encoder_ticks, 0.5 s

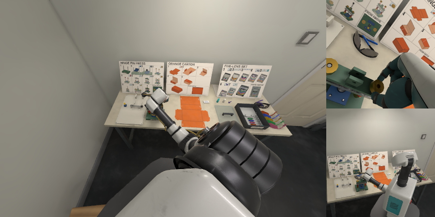R joints 11 16 95 -13 -83 52, 467 -402 136, 0 1 -100, 61 -79 -1, 11, tips 14 29 124, 16 65 125, 7 45 63, -10 43 56, -22 42 51. Torso joints 454. Base. Head -41 51. Camera 48 -54 763, 47 -42 -78, -66 -75 0
2170,2229,3127,1902,1106,2637,11,14,29,124,16,65,125,7,45,63,-10,43,56,-22,42,51,454,0,0,2048,1577,2627

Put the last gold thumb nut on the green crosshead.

2335,2143,2890,1707,877,3085,0,15,29,124,16,65,125,7,45,63,-10,44,55,-21,41,52,454,0,0,2048,1577,2627
